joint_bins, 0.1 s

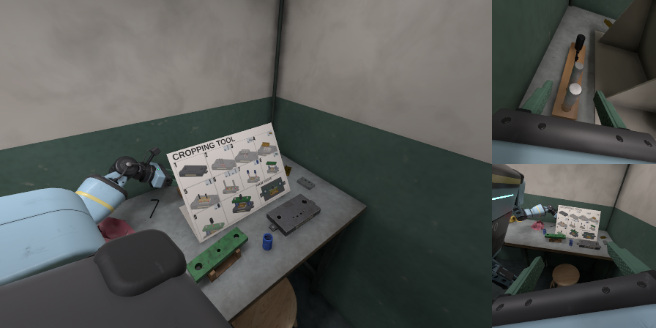R joints 30 47 28 121 -51 84 -63, 371 -297 322, 18 97 -15, 93 -12 35, 110. L joints 9 48 40 84 -92 62 -49, 443 653 77, 81 -18 -56, -21 -98 2, 72. Torso joints 425. Base. Head 42 34. Camera 170 59 553, 62 55 -56, 67 -74 0

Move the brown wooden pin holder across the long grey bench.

128 128 128 128 128 128 128 255 130 124 128 124 133 127 117 167 128 128 128 128 128 128
